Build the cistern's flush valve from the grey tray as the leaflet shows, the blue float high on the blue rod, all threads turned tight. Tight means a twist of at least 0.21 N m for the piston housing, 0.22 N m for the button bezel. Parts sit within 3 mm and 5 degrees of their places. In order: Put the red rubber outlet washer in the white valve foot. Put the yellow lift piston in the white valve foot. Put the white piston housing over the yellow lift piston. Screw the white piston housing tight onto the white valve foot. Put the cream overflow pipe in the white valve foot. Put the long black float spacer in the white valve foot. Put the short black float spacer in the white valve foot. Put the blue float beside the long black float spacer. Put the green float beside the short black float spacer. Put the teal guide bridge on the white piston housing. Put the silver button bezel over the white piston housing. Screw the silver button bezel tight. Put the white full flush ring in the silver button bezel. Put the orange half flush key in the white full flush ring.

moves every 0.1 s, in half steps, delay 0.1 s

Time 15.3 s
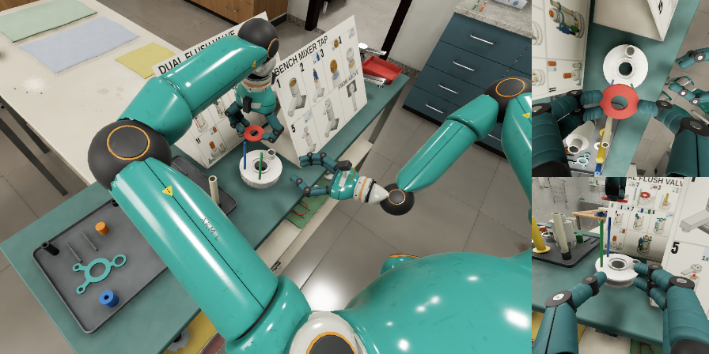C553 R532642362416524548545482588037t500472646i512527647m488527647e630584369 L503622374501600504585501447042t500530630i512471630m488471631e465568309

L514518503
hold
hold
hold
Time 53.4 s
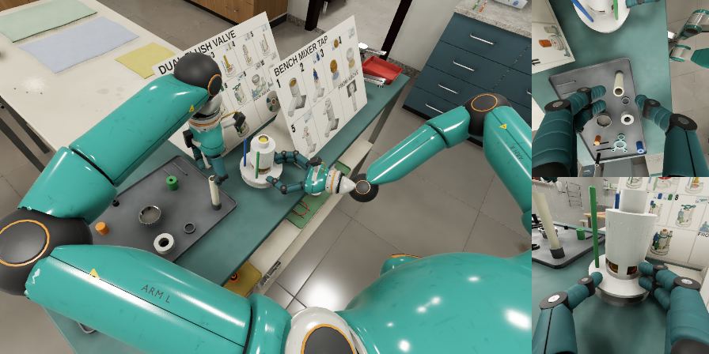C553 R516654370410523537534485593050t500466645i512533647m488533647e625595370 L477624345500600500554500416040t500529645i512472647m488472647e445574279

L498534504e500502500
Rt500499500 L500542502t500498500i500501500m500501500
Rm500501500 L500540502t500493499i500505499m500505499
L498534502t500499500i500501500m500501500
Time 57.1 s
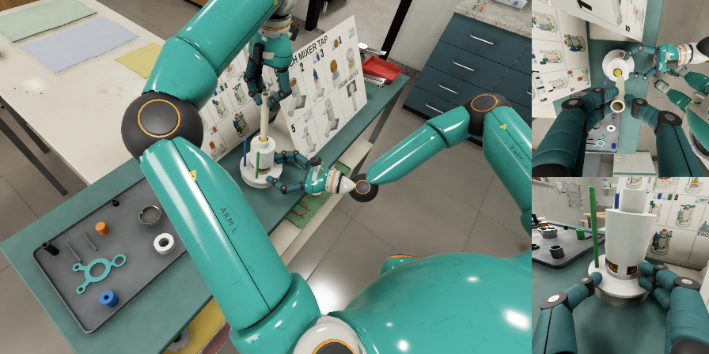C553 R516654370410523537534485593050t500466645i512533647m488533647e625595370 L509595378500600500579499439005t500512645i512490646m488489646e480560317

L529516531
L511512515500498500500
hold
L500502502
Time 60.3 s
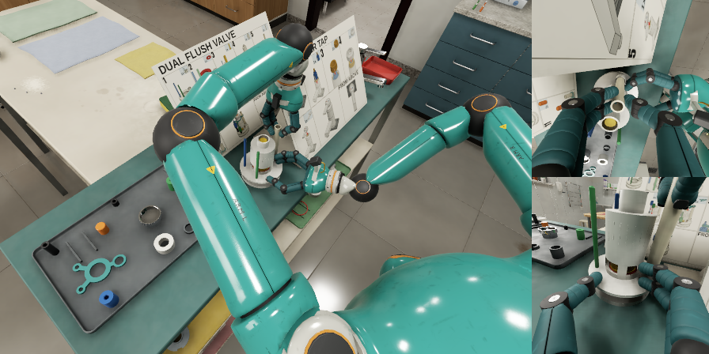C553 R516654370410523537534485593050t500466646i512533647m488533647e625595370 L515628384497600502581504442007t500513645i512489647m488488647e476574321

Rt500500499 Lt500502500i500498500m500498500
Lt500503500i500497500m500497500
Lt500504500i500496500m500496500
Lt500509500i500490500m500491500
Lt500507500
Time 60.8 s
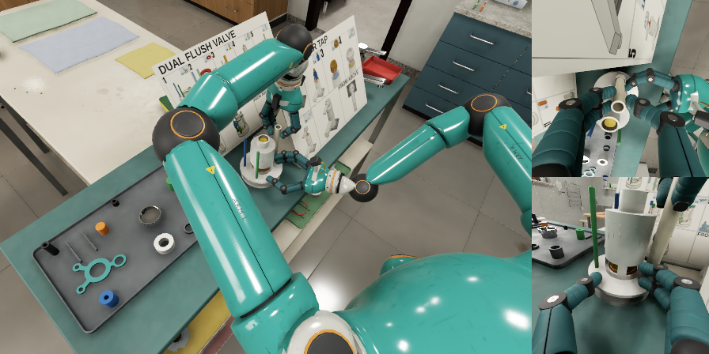C553 R516654370410523537534485593050t500466645i512533647m488533646e625595370 L515629384497600502581503442015t500517645i512485647m488484647e476574321

Li500494500
Rt500500501 Li500498500m500498500
L500498502
R502510502m500501501 L498478502
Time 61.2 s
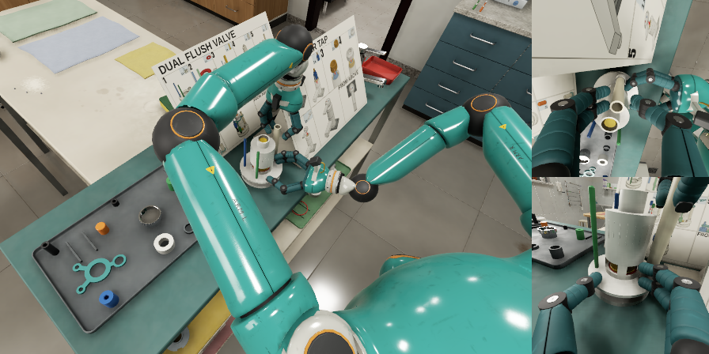C553 R516654370410523537534485593050t500466645i512533647m488533647e625595370 L515629384497600502581503442028t500523645i512478647m488478647e476574321

R502506502 L498460502
R502502502 L494454499
R502498502 L485460492500498500500
R502494502e498486500 L458470478500494500500e469480473
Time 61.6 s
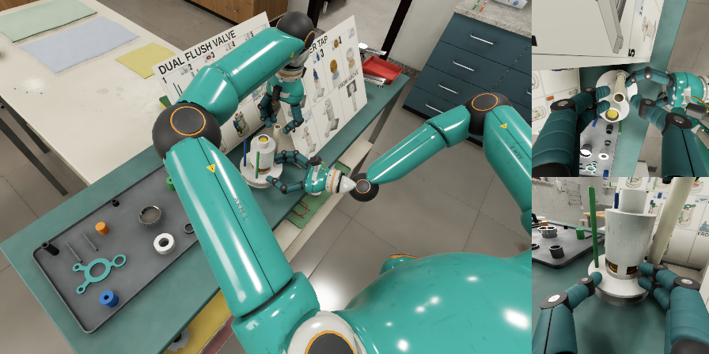C553 R517653370410524537534485593050t500465646i512533647m488533647e625594370 L514621384497600502581503442028t500523645i512478647m488478647e476570320

R500490500m500501500 L432482461500490500500e446486454
R500488498m500500499 L407494448500488498500e428496438
R500490498 L395504441498484498500e421502424
R504492498 L392512439498482500500
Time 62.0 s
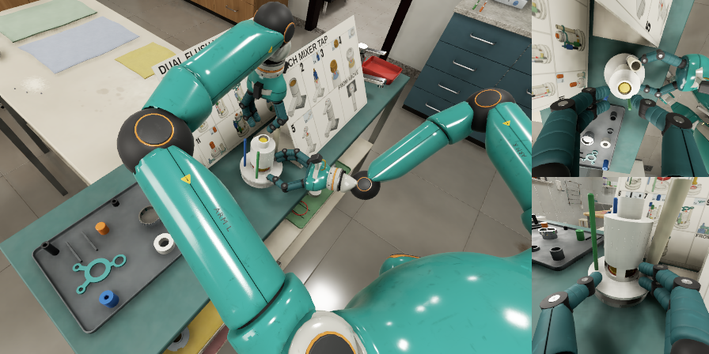C553 R517651370410524537534485593050t500466646i512533647m488533647e625592370 L498617375498600503586503448028t500523645i512478647m488478647e462569307

R508488497 L392512439498480500500
R515490495 L392516439498478498500
R517490494 L392516439500478498500
R517490494 L392520439500478500500
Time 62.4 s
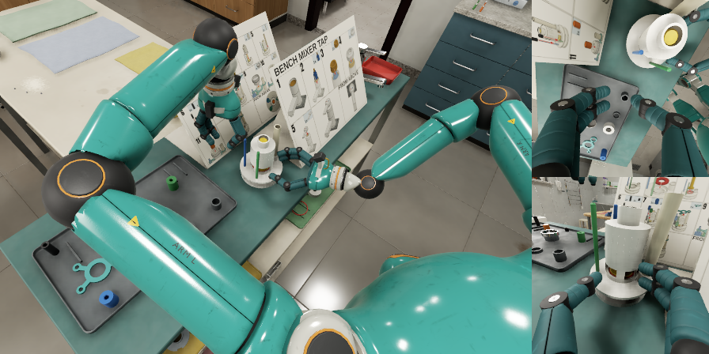C553 R519649370410524537534485593050t500466646i512533647m488533646e628590370 L475620361499600502593502462028t500523645i512478647m488478647e449572289

R519490494 L392520439498476500500e466508420
R519492492 L394522439498474500500e474504423
R519492492 L393522441500474498500
R519492492 L393524441500476498500
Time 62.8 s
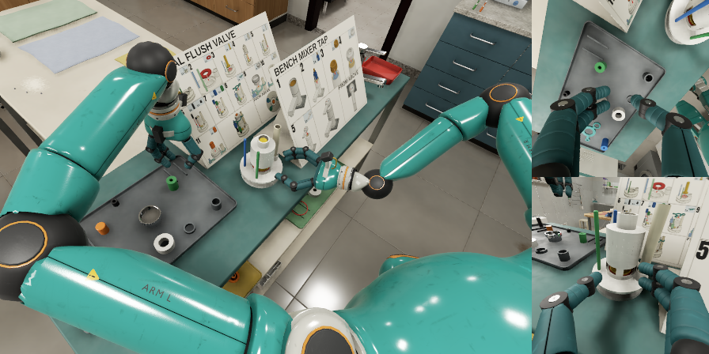C553 R523647368410524537534485593050t500466646i512533647m488533646e632588370 L452624347499600501598501480028t500523645i512478647m488478647e443573271

R521492492 L391526441498476500500
R521492492 L393526441498476500500
R521494492 L393526441500476500500
R521494492 L393528441500478500500
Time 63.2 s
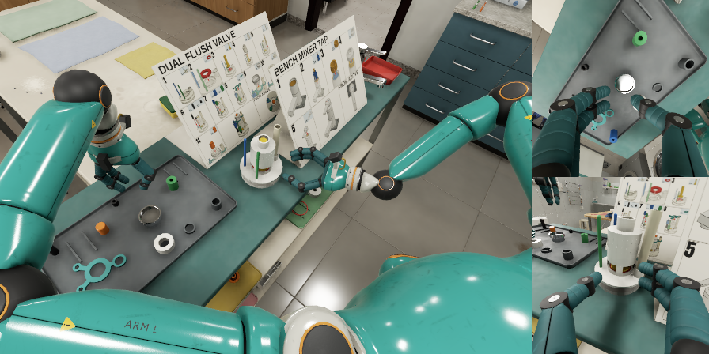C553 R528645366410524537534486593050t500466646i512533647m488533646e636586369 L429630334500600501600500498028t500523645i512478647m488478647e440576259

R519494492 L393528441500480500500
R519494494 L393530441500480500500
R517494494 L395532441500482500500
R515494493 L403534446500484500500
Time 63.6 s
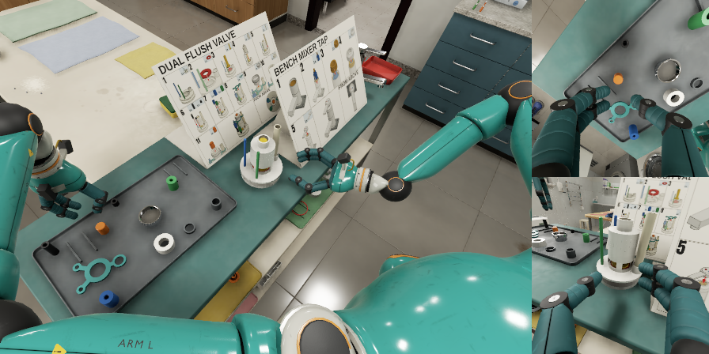C553 R532644365410524537534486593050t500466646i512533647m488533646e640585369 L406636320500600501599499513028t500523645i512478647m488478647e440578254

R511496495 L414534453498488502500
R508498497 L437532467500492502500
R506500499 L460526480500496502500
L481514490
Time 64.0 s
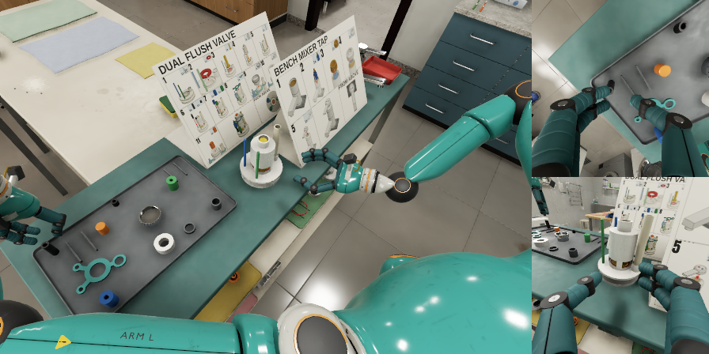C553 R534643364410524537534486593050t500466646i512533647m488533646e642585368 L390643311500600500598500521028t500523645i512478647m488478647e439580256

R502500500
hold
L502500500500498500500
hold
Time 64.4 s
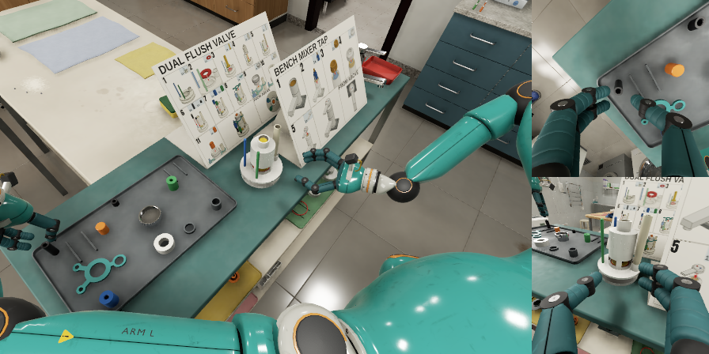C553 R534643364410524537534486593050t500466646i512533647m488533646e642585368 L388644310500600500598500521028t500523645i512478647m488478647e439581256

hold
hold
hold
L500500498
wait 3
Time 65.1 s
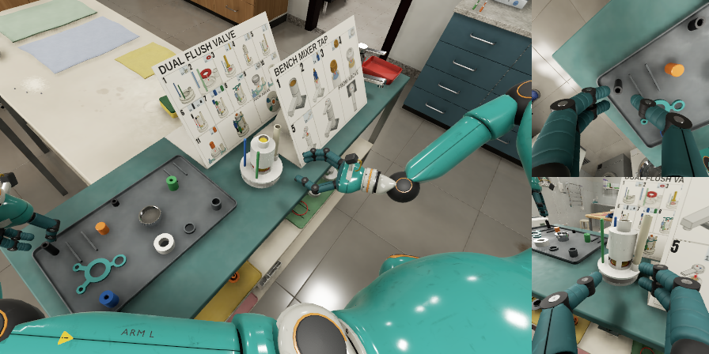C553 R534643364410524537534486593050t500466646i512533647m488533646e642585368 L389644310500600500598500522028t500523645i512478647m488478647e439581256

L498522500t500498500i500502500m500502500
L496542502t500492498i500507498m500507498e501502508
L496546502t500497499i500503499m500503499
L500534502t500491497i500508498m500508498
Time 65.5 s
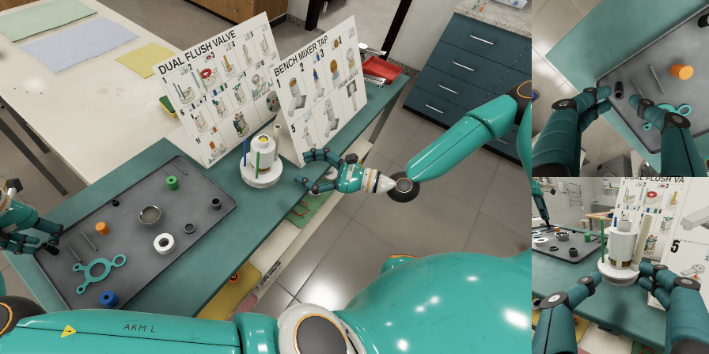C553 R534643364410524537534486593050t500466646i512533647m488533646e642585368 L388650310500600500598500522019t500518644i512482646m488482646e439581257

L500520498t500502501i500498501m500498501
Lt500503502
hold
L500500500
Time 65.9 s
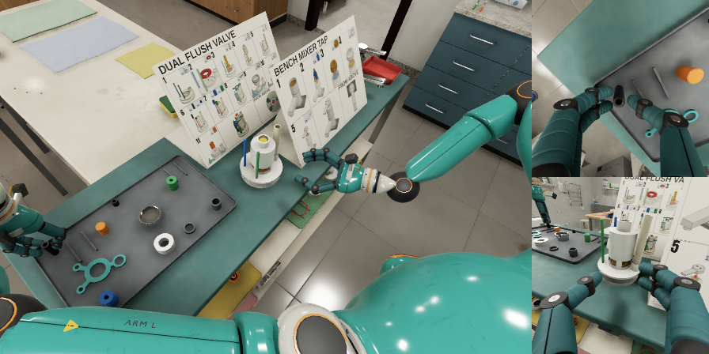C553 R534643364410524537534486593050t500466646i512533647m488533646e642585368 L388653310500600500598500522022t500520646i512481646m488481646e439582257

Lt500496500i500504500m500504500
Lt500495500
Lt500495500i500505500m500505500
Lt500495500i500505500m500504500
Lt500495500i500504500m500504500
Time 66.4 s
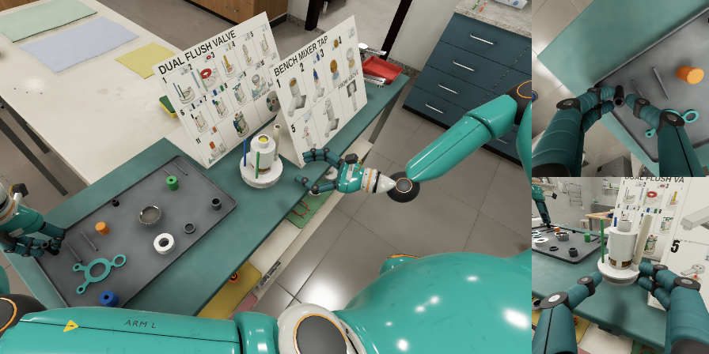C553 R534643364410524537534486593050t500466646i512533647m488533646e642585368 L388653310500600500598500522011t500514646i512486646m488486646e439582257

Lt500495500i500505500m500505500
Lt500495500i500505500m500505500
Lt500498500i500501500m500501500
Lt500495497i500503498m500503498
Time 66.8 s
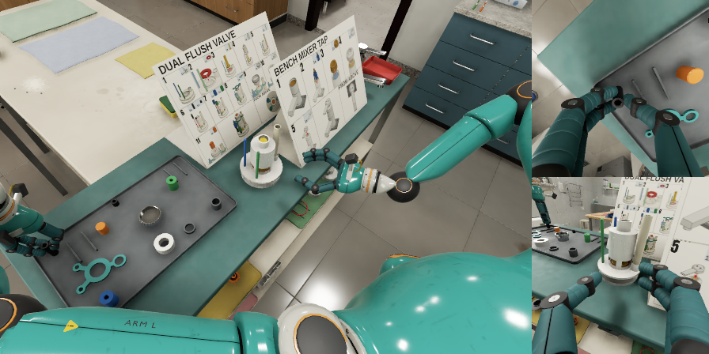C553 R534643364410524537534486593050t500466646i512533647m488533646e642585368 L388653310500600500598500522006t500512647i512488647m488488647e439582257

Lt500491495i500506497m500506497
L500498500t500489494i500508496m500508496
L504482502
L513462507500498500500t500490496i500508497m500508497
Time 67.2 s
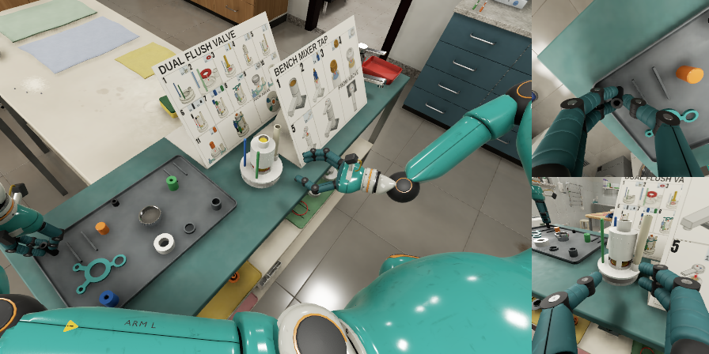C553 R534643364410524537534486593050t500466646i512533647m488533646e642585368 L388651310500600500598500522004t500510645i512489646m488489646e439581257

L538448524500492500500
L564442539500486500500
L589444553500482500500
L600448560498476500500
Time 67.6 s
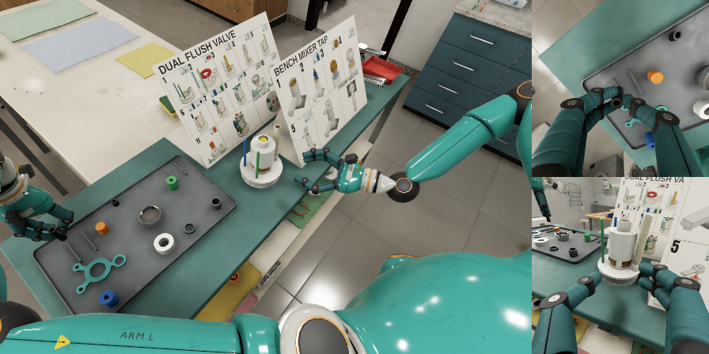C553 R534643364410524537534486593050t500466646i512533647m488533646e642585368 L401640318500600500595500531004t500510645i512489646m488489646e440578255

L606452565498472500500
L608454567500470498500
L610458567500468498500
L610460565500468500500e509482549
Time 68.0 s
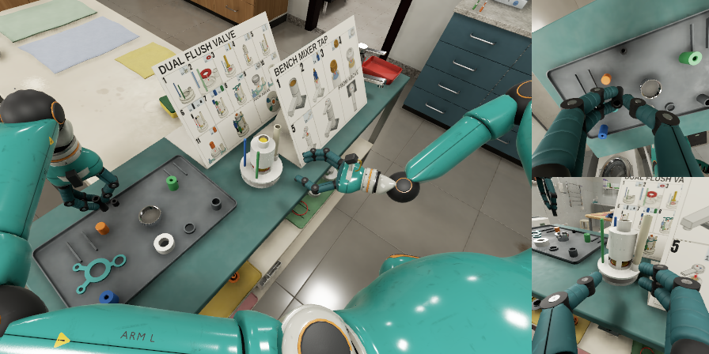C553 R534643364410524537534486593050t500466646i512533647m488533646e642585368 L424630333500600500586500551004t500510645i512489646m488489646e440576261

Re496494500 L610462565500466500500
L610464567500466498500
L610466567498466498500
L610470567498466500500
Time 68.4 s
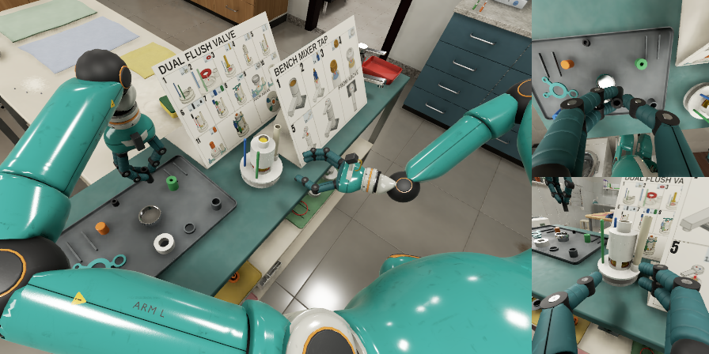C553 R534643364410524537534486593050t500466646i512533647m488533646e641584368 L447622348500600500571500570004t500510645i512489646m488489646e444572274

L610468567500466500500
L612470566500468500500
L612472568500470500500
L610476567500472500500
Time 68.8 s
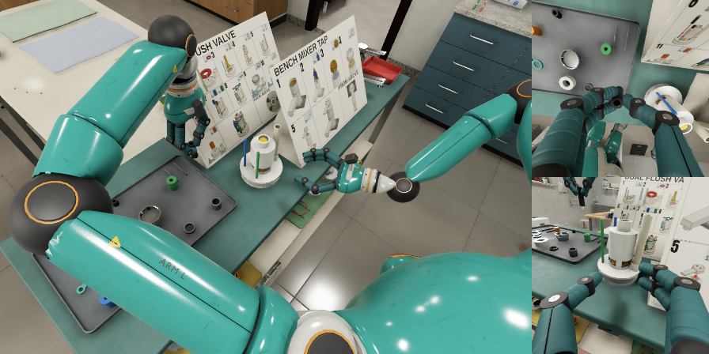C553 R534643364410524537534486593050t500466646i512533647m488533646e641584368 L471616363500600499553501585004t500510645i512489646m488489646e452569292

L606482565502476500500e561480577
L598486560502482498500
L572496543500488498500
L546506527500492500500
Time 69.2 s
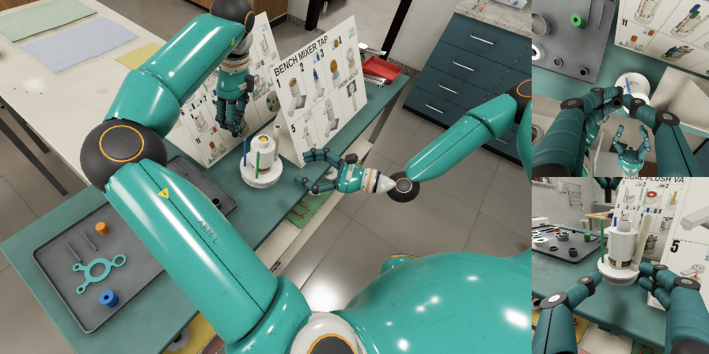C553 R535643364410524537534486593050t500466646i512533647m488533646e641584368 L491613375500600500540500591004t500510645i512489646m488489646e464566307

L521508512
L506504505
hold
hold
hold
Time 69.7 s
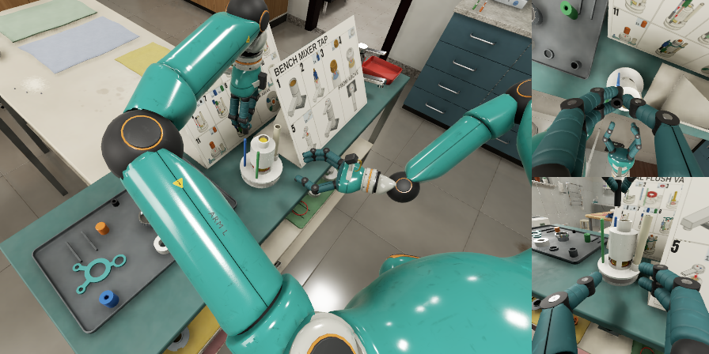C553 R534643364410524537534486593050t500466646i512533647m488533646e641584368 L494614377500600500539500592004t500510645i512489646m488489646e466566309

hold
L500514500498500504500
L500528500493500507500
L500530500
L502520500
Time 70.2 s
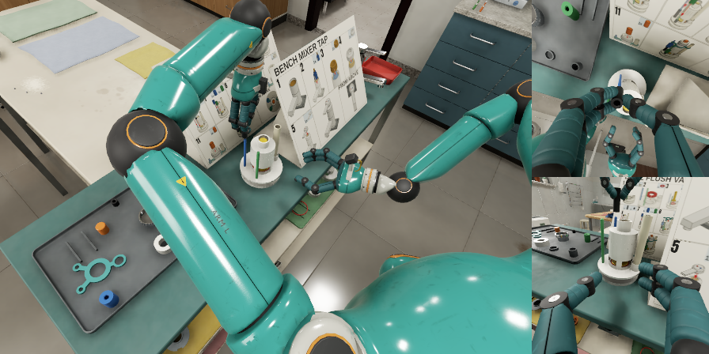C553 R534643364410524537534486593050t500466646i512533647m488533646e641584368 L494619377497600497539504592004t500510645i512489646m488489646e467568311

L500516500
L500520500
L500532500
L500544500
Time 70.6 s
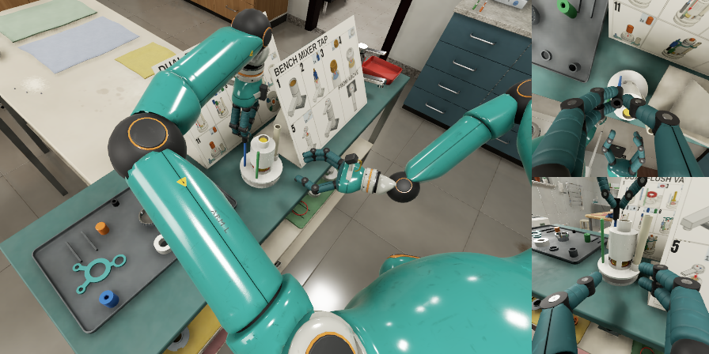C553 R534643364410524537534486593050t500466646i512533647m488533646e641584368 L494623377497600497539504592004t500510645i512489646m488489646e466570311

L500542500
L500530500
L500514500
hold
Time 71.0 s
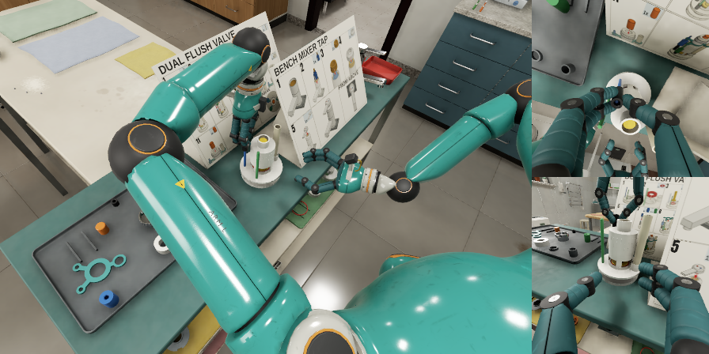C553 R534643364410524537534486593050t500466646i512533647m488533646e641584368 L494630377497600497539504592004t500510645i512489646m488489646e465573311

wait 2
Lt500496498i500505498m500504498
Lt500499500i500501500m500501500
Lt500501500i500498500m500498500
Lt500502500i500497500m500497500
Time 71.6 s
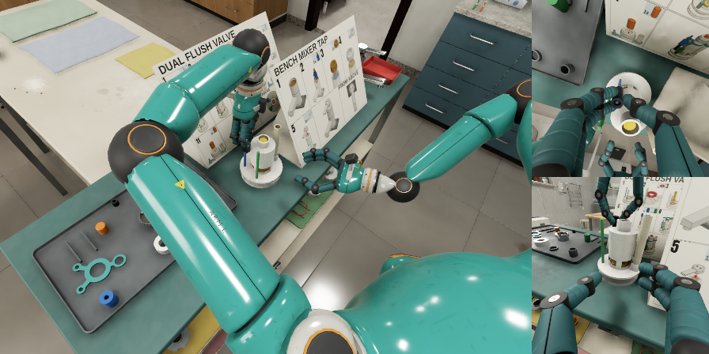C553 R534643364410524537534486593050t500466646i512533647m488533646e641584368 L494630377497600497539504592006t500511646i512488647m488488646e465573311

Lt500504500i500496500m500496500
Lt500507500i500494500m500494500
Li500496500m500496500
Lm500498500
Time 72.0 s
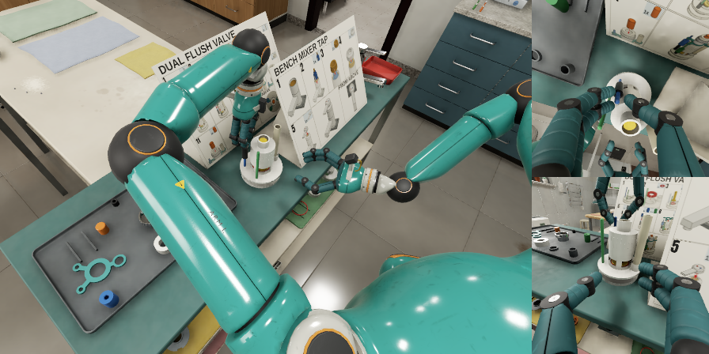C553 R534643364410524537534486593050t500466646i512533647m488533646e641584368 L494630377497600497539504592016t500516645i512483647m488483646e465573311

hold
Lt500501500
L500488500
L498466500
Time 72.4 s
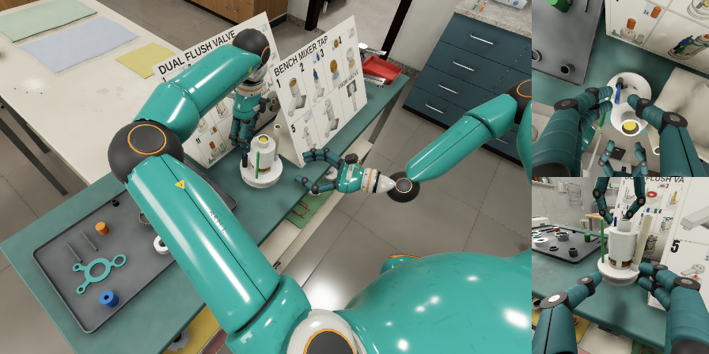C553 R534643364410524537534486593050t500466646i512533647m488533646e641584368 L494630377497600497539504592020t500519645i512482647m488482646e465572311

L484454494
L461456486
L430470475e468484457
L399492464500498498500
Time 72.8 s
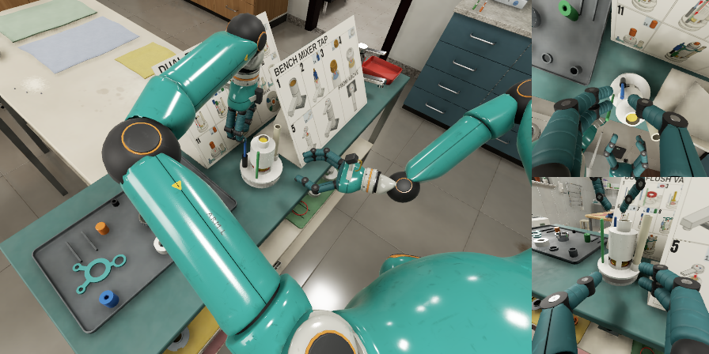C553 R535643364410524537534486593050t500466646i512533647m488533646e641584368 L488621375497600497539504592020t500519645i512482647m488482646e462569306

L384510456502498498500
L380526456
L380532456500498498500
L382538458500498498500
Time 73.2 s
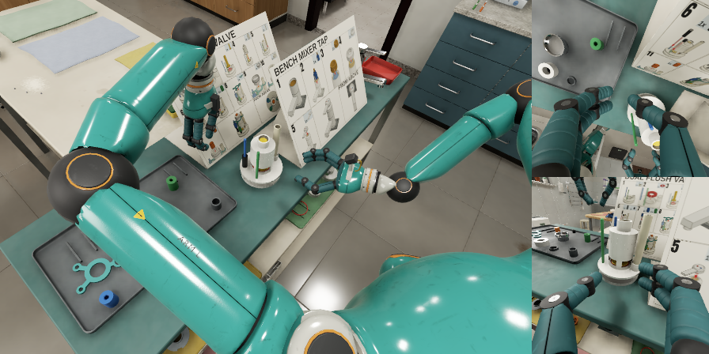C553 R534643364410524537534486593050t500466646i512533647m488533646e641584368 L464624365498600498538503593020t500519645i512482647m488482646e450572292

L382544458502498498500
L384548456
L386550458502498500500e479516454
L387554460502498500500e484516462
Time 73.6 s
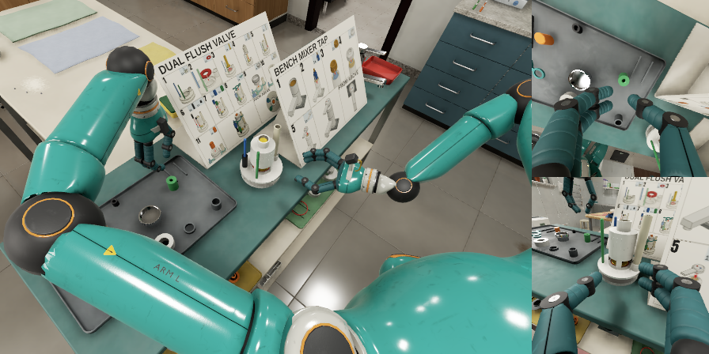C553 R534643364410524537534486593050t500466646i512533647m488533646e641584368 L438634356499600499537501593020t500519645i512482647m488482646e444577281

L393556461502498498500e487520475
L399558464
L420552472
L448542481
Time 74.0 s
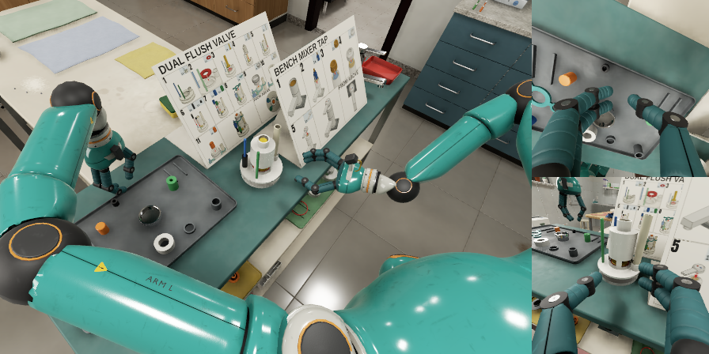C553 R534643364410524537534486593050t500466646i512533647m488533646e641584368 L416646347500600500535500593020t500519645i512482647m488482646e442582278

L475528489
L490512497
hold
hold
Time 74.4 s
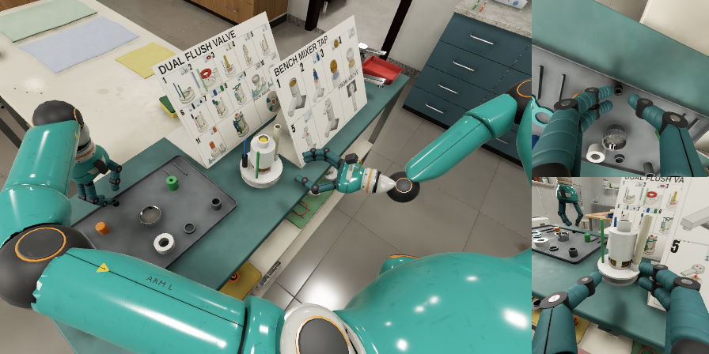C553 R534643364410524537534486593050t500466646i512533647m488533646e641584368 L411650345500600500536500593020t500519645i512482647m488482646e442583278

hold
L502516498t500503500i500497500m500497500
L502532496
L500536496
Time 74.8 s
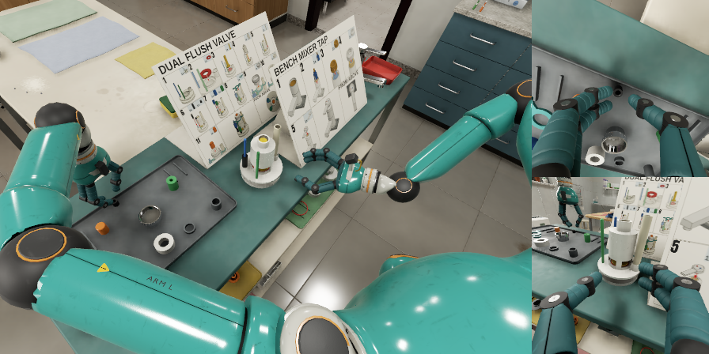C553 R534643364410524537534486593050t500466646i512533647m488533646e641584368 L411654345500600500536500593024t500521646i512480647m488480646e441584278

L500530498
L502522500
L500516500
L498508502502498500500
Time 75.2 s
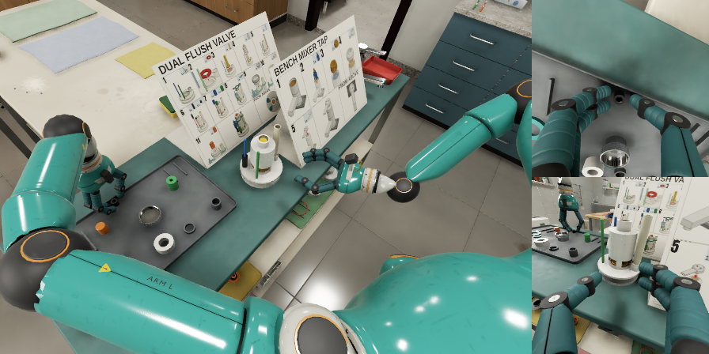C553 R535643364410524537534486593050t500466646i512533647m488533646e641584368 L411659344500600500536500593025t500521645i512479647m488479646e441586278

hold
L500500500500500500500
Lt500501500
Lt500497500i500504500m500504500
Lt500496500i500505500m500505500
Lt500496500i500505500
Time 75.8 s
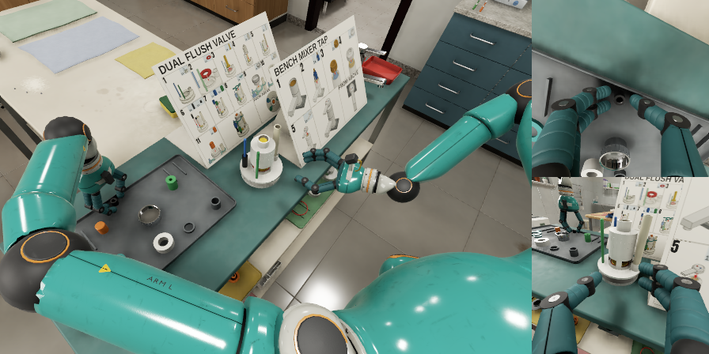C553 R534643364410524537534486593050t500466646i512533647m488533646e641584368 L411659344500600500535500594022t500520645i512481647m488481646e441586278

Lt500496500i500505500m500505500
Lt500496500i500505500m500505500
Lt500496500i500505500m500505500
Lt500496500i500505500m500505500
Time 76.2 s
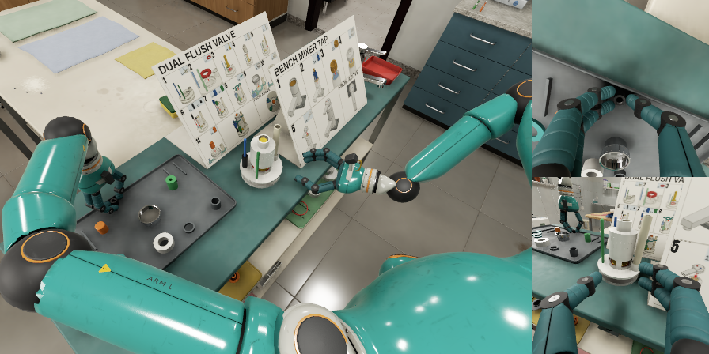C553 R534643364410524537534486593050t500466646i512533647m488533646e641584368 L411659344500600500535500594011t500515645i512487647m488486647e441586278

Lt500495500i500505500m500505500
Lt500501500i500500499m500505500
Li500500499m500505500
Lt500498499i500503499m500501500
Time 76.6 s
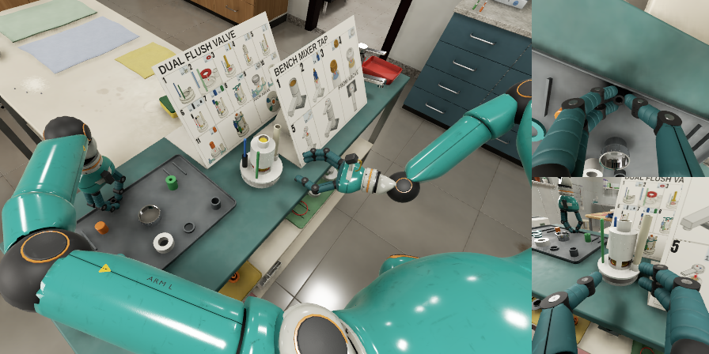C553 R534643364410524537534486593050t500466646i512533647m488533646e641584368 L411659344500600500535500594007t500514646i512488647m488491647e441586278

Lt500492498i500506499m500501499
Lt500489496i500508498m500503498
Lm500505498
L500498500t500492497m500506497
